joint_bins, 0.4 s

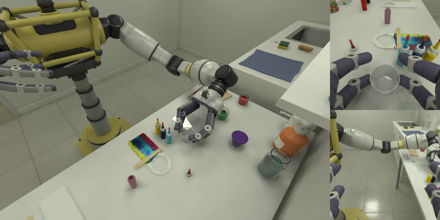R joints 52 44 -21 124 122 -73 64, 482 -113 349, -13 94 -31, 99 14 2, 202, tips 29 -117 235, 29 116 235, -29 116 235, -29 -116 235. L joints 54 35 -24 68 -84 87 -151, 897 340 64, 19 -82 -55, -97 -23 0, 59, tips 29 43 234, 29 -42 234, -29 -43 234, -29 43 234. Torso joints 482. Camera 1242 10 673, -61 37 -70, 53 85 -1

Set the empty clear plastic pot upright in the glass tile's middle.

128 128 128 128 128 128 128 255 128 128 128 128 128 128 128 128 128 128 128 128 130 131 129 135 130 129 137 66 128 127 128 128 129 128 128 129 128 128 127 128 128
